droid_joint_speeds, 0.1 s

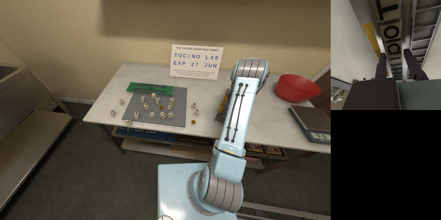R joints 21 52 -16 76 -1 63 -24, 603 -304 847, 1 0 -100, -54 -84 -1, 37. Torso joints 468. Base. Camera 16 182 1450, 63 -2 -78, -4 -100 0

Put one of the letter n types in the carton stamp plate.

[-0.09, -0.23, -0.03, 0.07, -0.11, 0.18, -0.02, 0.55, 0.000, 0.000, 0.000, 0.00]
